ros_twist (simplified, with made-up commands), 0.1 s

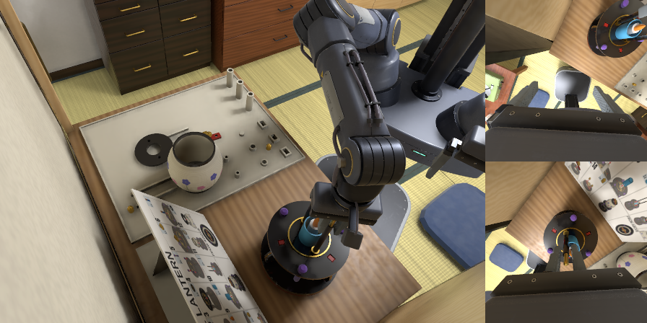R 599 -53 252, -1 0 -100, 44 -90 0, 20. L 430 118 339, 0 0 -100, 0 -100 0, 110. Base. Camera 954 -69 861, -51 -28 -81, -55 83 7

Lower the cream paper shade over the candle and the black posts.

right_twist: {linear: {x: -0.004, y: -0.018, z: 0.169}, angular: {x: 0.00, y: 0.00, z: 0.00}}
right_gripper: {position: 0.020}
left_twist: {linear: {x: 0.000, y: 0.000, z: 0.000}, angular: {x: 0.00, y: 0.00, z: 0.00}}
left_gripper: {position: 0.110}
cmd_vel: {linear: {x: 0.000, y: 0.000}, angular: {z: 0.00}}
